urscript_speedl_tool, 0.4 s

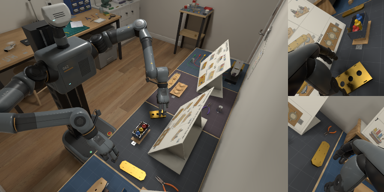R -145 734 369, 0 100 -1, 83 -1 -56, 60, tips 17 9 124, 27 85 125, 6 85 125, -13 40 66. L 124 789 706, 0 100 -1, -15 1 99, 87, tips 17 5 124, 28 -98 125, 6 -99 125, -13 -40 66. Base. Camera 1658, 2 70 72, 100 -3 0

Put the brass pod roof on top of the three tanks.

speedl(in_tool([0.000, 0.000, 0.000, 0.00, 0.00, 0.00]), a=5) # right
rq_move(97) # right
set_thumb([0.000, 0.000, 0.000]) # right
set_index([0.000, 0.000, 0.000]) # right
set_middle([0.000, 0.000, 0.000]) # right
set_ring([0.000, 0.000, 0.000]) # right
speedl(in_tool([0.024, 0.001, 0.112, 0.00, 0.02, 0.02]), a=5) # left
rq_move(59) # left
set_thumb([0.000, -0.012, 0.001]) # left
set_index([0.001, 0.015, 0.000]) # left
set_middle([0.000, 0.013, 0.000]) # left
set_ring([0.000, 0.000, 0.000]) # left
set_base([0.000, 0.000, 0.000])
